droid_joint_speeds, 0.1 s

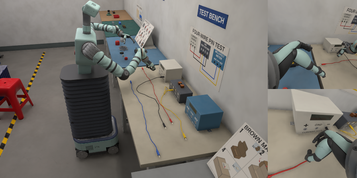R joints 51 14 -33 88 52 -118 137, 569 -40 882, 10 42 -90, 70 -67 -23, 17, tips 14 19 91, 14 60 92, 5 36 62. L joints -4 89 8 132 90 -34 81, 421 248 1053, 12 -78 -61, -99 -15 0, 81, tips 13 10 103, 18 -89 104, 3 -90 105. Torso joints 250. Base. Camera 109 -1675 1709, 15 84 -52, 98 -19 -1

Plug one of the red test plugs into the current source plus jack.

[0.01, -0.04, -0.31, 0.08, -0.19, 0.43, -0.45, 0.78, 0.000, 0.000, 0.000, 0.000, 0.000, 0.000, 0.000, 0.000, 0.000, 0.00, 0.00, 0.00, 0.00, 0.00, 0.00, 0.00, 0.00, 0.000, 0.000, 0.000, 0.000, 0.000, 0.000, 0.000, 0.000, 0.000, 0.000, 0.000, 0.000, 0.00]
